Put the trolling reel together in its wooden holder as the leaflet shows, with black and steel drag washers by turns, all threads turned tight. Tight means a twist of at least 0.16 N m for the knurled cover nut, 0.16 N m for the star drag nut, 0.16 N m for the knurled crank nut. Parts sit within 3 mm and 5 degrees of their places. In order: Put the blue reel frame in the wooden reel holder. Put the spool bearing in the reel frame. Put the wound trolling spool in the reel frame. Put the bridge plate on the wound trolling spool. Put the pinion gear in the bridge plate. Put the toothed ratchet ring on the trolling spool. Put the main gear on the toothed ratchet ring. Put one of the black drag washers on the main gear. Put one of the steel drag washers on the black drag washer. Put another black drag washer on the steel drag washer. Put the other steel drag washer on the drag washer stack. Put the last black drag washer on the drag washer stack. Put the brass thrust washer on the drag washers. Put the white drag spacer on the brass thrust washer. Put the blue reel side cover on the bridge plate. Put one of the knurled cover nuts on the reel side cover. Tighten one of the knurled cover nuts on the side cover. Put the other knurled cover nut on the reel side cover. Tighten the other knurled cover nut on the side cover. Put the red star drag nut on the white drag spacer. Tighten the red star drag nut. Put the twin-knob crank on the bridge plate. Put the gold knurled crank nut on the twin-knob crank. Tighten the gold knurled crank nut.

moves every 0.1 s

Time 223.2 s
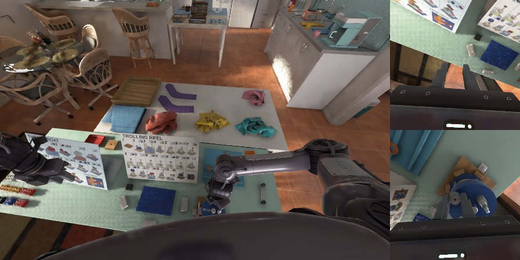C553 R523681284500600501548501412022e594591293 L377635291500600500598500519031e369551220

R500500498499555501500
R500500498499556501500e501507492
R500500499499556501500
R500500499499555501500
R500500498500555500500
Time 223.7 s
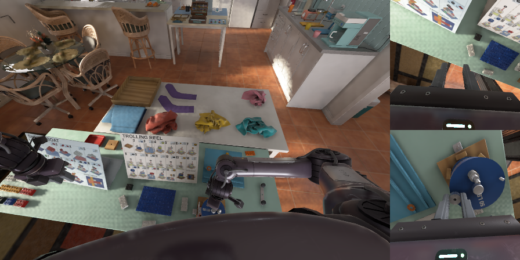C553 R522681284500600500448500415022e596596287 L377635291500600500598500520031e369551220

R501500498500556500500
R501500499499552501510
R501500499500532501509e500502496
R501500499500511500500
hold
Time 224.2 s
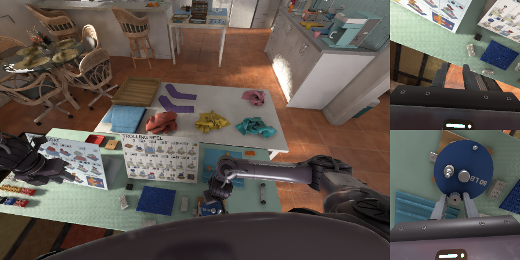C553 R523681284500600500405500470032e596599284 L377635291500600500598500520031e370551220

R501500499500496500500
R501500499500476500500
R500499499500455500500
R501499500500445500500
R501500499500444500500
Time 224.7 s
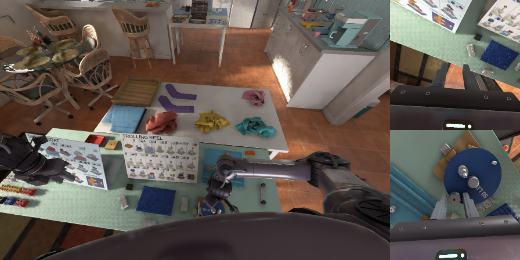C553 R522681284500600500436500423031e596597286 L377635291500600500598500520031e370551220

R501500499500444500500e498490512
R501500499500444500500
R502500499500443500500
R501500499500443500500
R501499499500444500500
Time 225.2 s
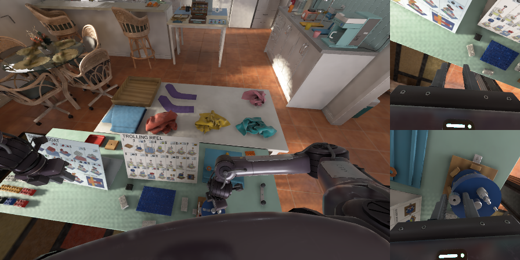C553 R523682284500600500537500407031e594592292 L377635291500600500598500520031e370551220

R501499499500444501500e496489512
R501499499500444501500
R501500500501444500500
R501500499501443500500
R501500499500443500500
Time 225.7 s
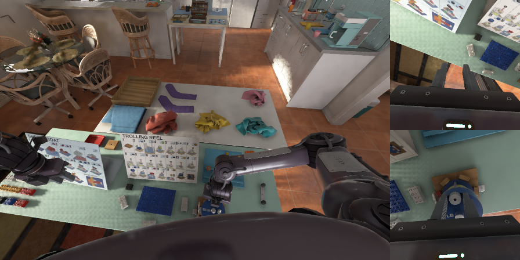C553 R522681284500600500599500487031e592587298 L377635291500600500598500520031e370551220

R501499499500444500500e492487513
R501499500500444500500
R502499500500443500500
R501500499500444500500
R501500499501444500500
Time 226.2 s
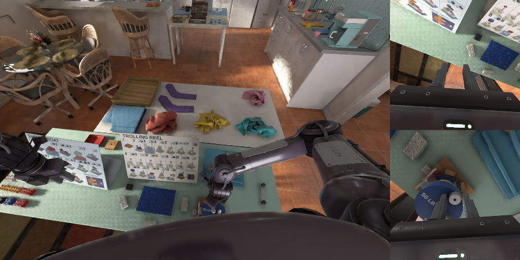C553 R523681284500600500559500581031e588580304 L377635291500600500598500520031e370551220

R501500499500444500500
R501499499500444500500e488484512
R501499499500447500488
R501500499500467500500
R502500499500489500500
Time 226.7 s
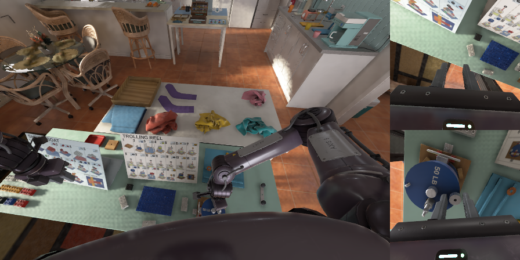C553 R522682284500600500473500596031e583574309 L377635291500600500598500520031e370551220

hold
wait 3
R501500499500500500496
hold
hold
R501500499500523500500
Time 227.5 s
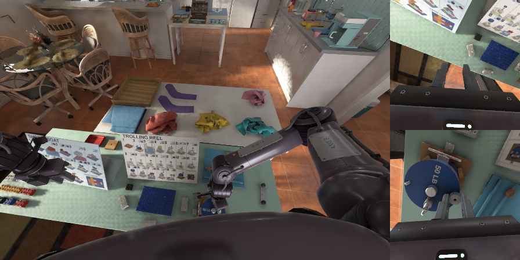C553 R523682284500600500470500595022e583574309 L377635291500600500598500520031e370551220

R501500499500547501500
R501500499500556501500
R501500499500557500500
R501500499500557500500
R501500499500556501500e507510491
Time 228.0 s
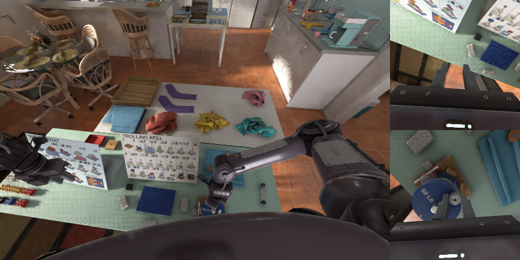C553 R523682284500600500564500577022e589581303 L377635291500600500598500520031e369551220

R501500499500556501500
R501500499500557500500
R501500499500557500500
R501500499500556501500
R501500499500556501500
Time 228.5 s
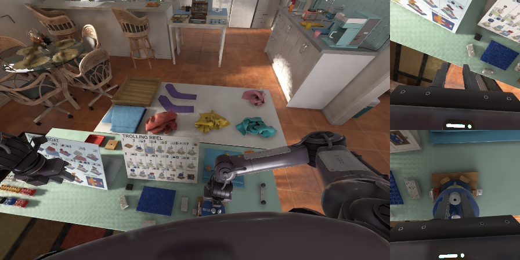C553 R523681284500600500598500481022e593587297 L377635291500600500598500520031e370551220

R501500499500556500500e503508492
R501500499499556500500
R501500499500557501500
R501500499500557501500
R501500499500556500500e502509492
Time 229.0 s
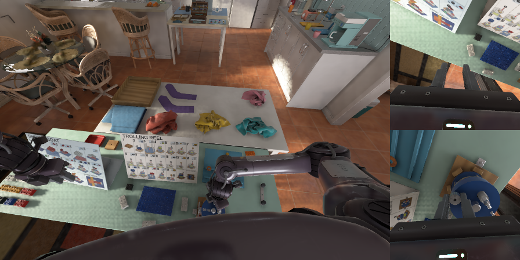C553 R523682284500600500531500405022e595592291 L377635291500600500598500520031e370551220

R501500499500556500500
R501500499499556501500
R501500498500557501500
R500500498500557500500e500508493
R500500498499556500500
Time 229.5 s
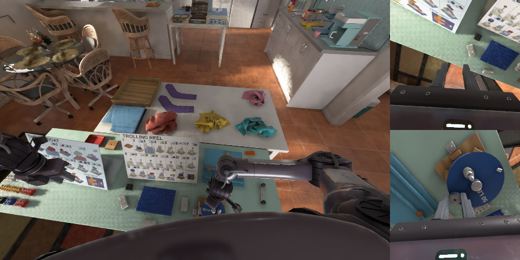C553 R523682284500600501431500427022e596597286 L377635291500600500598500520031e369551220

R500500498499552501510
R500500498500533501509
hold
hold
R501499500500496500500
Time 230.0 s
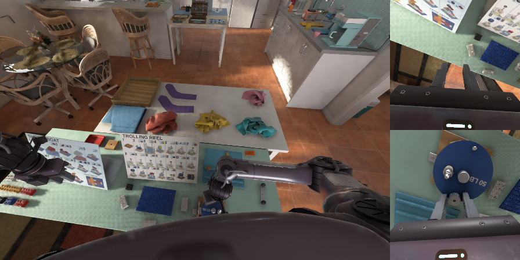C553 R522682284500600500405500470031e596599283 L377635291500600500598500520031e369551220

R501499500500477500500
R501500500500456500500
R502500499500446500500e498490512
R502499500500444500500
R501499500500444500500
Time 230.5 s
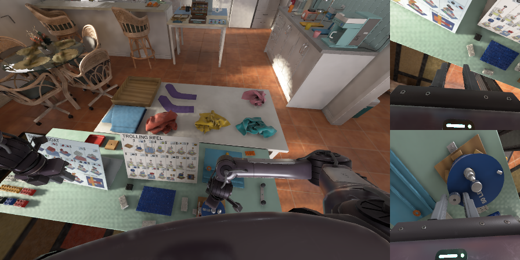C553 R523682284500600500452500412031e596596287 L377635291500600500598500520031e369551220

R501500499500444500500
R501500499501444500500
R501500499501444500500e496490512
R501499499500444500500
R501499499500445500500
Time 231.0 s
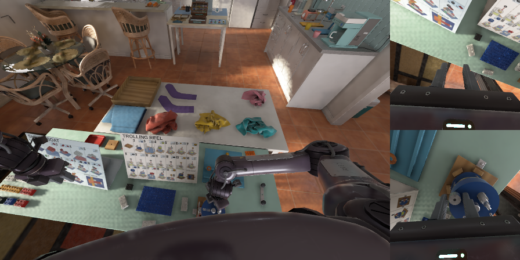C553 R523682284500600500554500416031e594591293 L377635291500600500598500520031e369551220

R501500499500445500500
R501500499500444500500
R501499499500444500500e494489513
R501499499500445500500
R501500500501445500500
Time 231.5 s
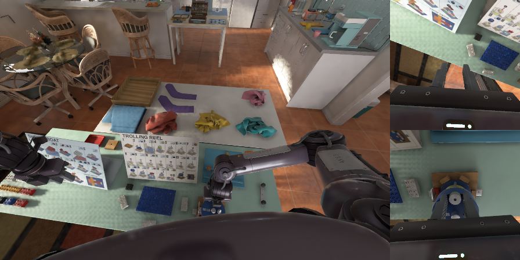C553 R523681284500600500600500505031e591585299 L377635291500600500598500520031e370551220

R501500499500444500500
R501499499500444500500e492487512
R501499500500444500500
R501500499500444500500
R501500499500445500500
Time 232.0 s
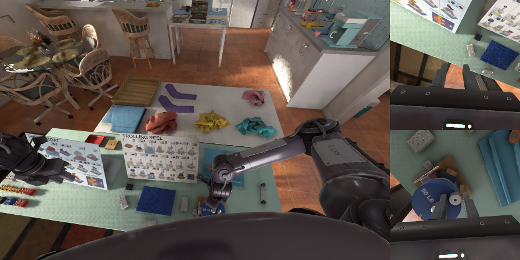C553 R522682284500600500544500590031e587579305 L377635291500600500598500520031e370551220

R501499499500445500500
R502499500500444500500e489484512
R502500499500444500500
R501500499500444500500
R501499499500444500500
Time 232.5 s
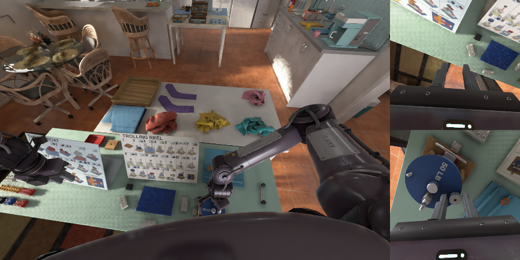C553 R523681284500600500444500583031e581572310 L377635291500600500598500520031e370551220

R501499499500449500488
R501500499500468500500
hold
hold
hold
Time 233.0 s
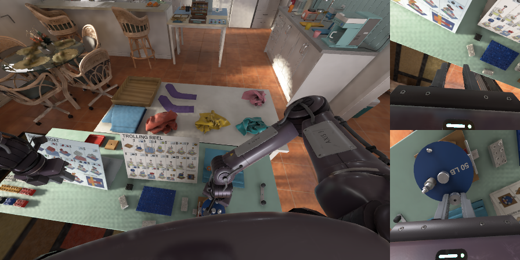C553 R523681284500600500411500546022e577568313 L377635291500600500598500520031e370551220

hold
R501499500500500500496
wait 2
R501500499500523501500
R501500499500547501500
R501500499500555500500
R501500499500556500500
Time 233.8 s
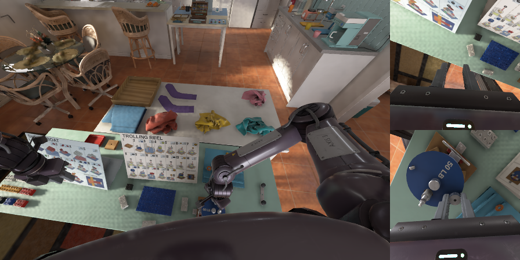C553 R523681284500600500449500586022e582573310 L377635291500600500598500520031e370551220

R501500499500556501500e511512490
R501500499500555501500
R501500499500556500500
R501500499500556500500
R501500499500556500500
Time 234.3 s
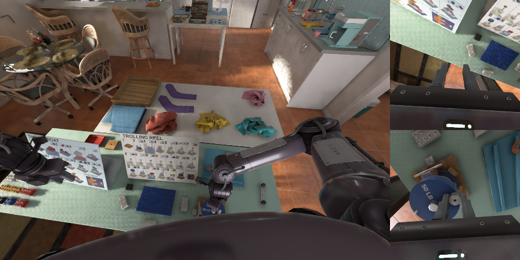C553 R523682284500600500550500587022e588580304 L377635291500600500598500520031e370551220

R501500498500555501500
R501500498500556501500e506509491
R501500498500556500500
R501500498499555500500
R500500498499555501500
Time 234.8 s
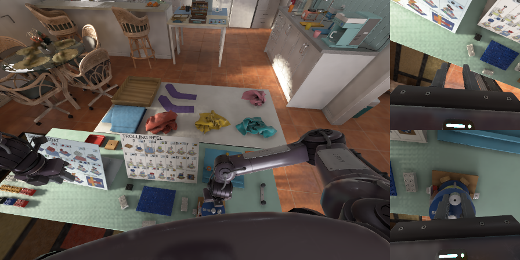C553 R523682284500600500600500499022e592586298 L377635291500600500598500520031e370551220

R500500498500556501500
R500500498500556500500
R500500498500556500500e503509492
R500500498500556501500
R500500498500555501500
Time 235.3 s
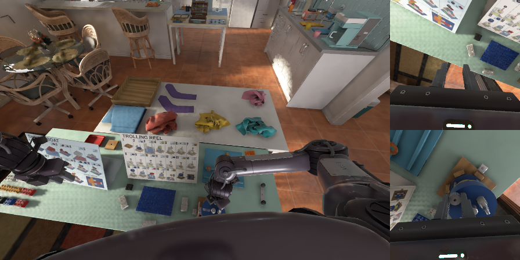C553 R523682284500600500557500418022e594591292 L377635291500600500598500520031e369551220

R500500498500555501500
R500500498500556501500e502507492
R500500498500556501500
R500500499499556501500
R500500499499556501500
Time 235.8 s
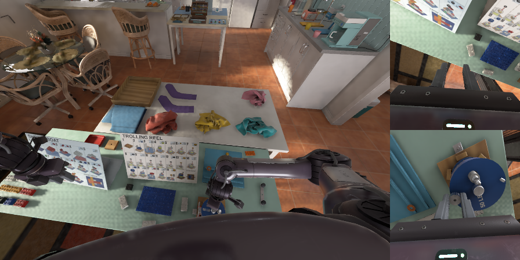C553 R523682284500600500447500415022e596596287 L377635291500600500598500520031e369551220

R500500499500555501500
R500500499500552501510e500506493
R500500499500532501509
R500499499500511500500
hold
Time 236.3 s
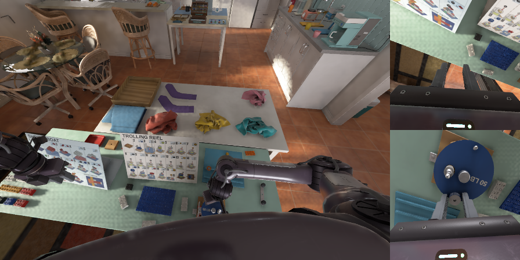C553 R523682284500600500405500470031e596599283 L377635291500600500598500520031e369551220

R501500500500496501500
R501500499500476501500
R501500499500456500500
R501500499500446500500
R501499500500444500500
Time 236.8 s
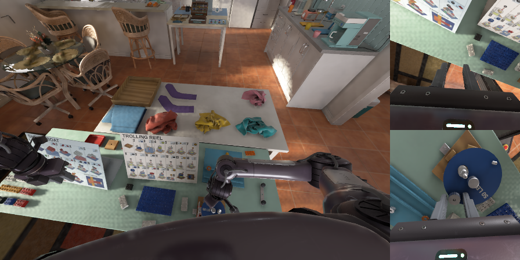C553 R522682284499600500435499424031e596597286 L377635291500600500598500519031e369551220

R501499500501444500500
R501500499501445500500e497490512
R502500499500445500500
R501499499500444500500
R501500499500444500500
